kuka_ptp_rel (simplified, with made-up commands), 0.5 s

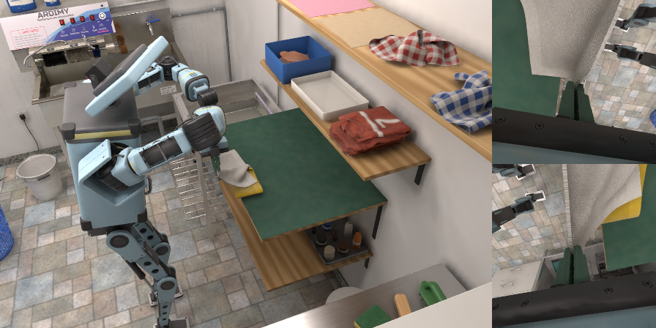R joints 130 21 -123 116 -72 70 -7, 362 -116 1057, 0 -17 -99, 100 -1 1, 3. L joints 102 37 -98 111 89 -83 -17, 407 144 1018, 1 0 -100, -100 2 -1, 3. Torso joints 511. Base. Camera 152 -1346 2092, 20 74 -64, 95 -30 -5

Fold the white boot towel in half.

R: PTP_REL {A1 -3.04, A2 -0.85, A3 -0.16, A4 -4.28, A5 -0.16, A6 -0.60, A7 -2.80}
R: GRIP(3.2)
L: PTP_REL {A1 -1.18, A2 0.80, A3 -0.28, A4 -1.36, A5 0.51, A6 0.29, A7 -2.21}
L: GRIP(0.0)
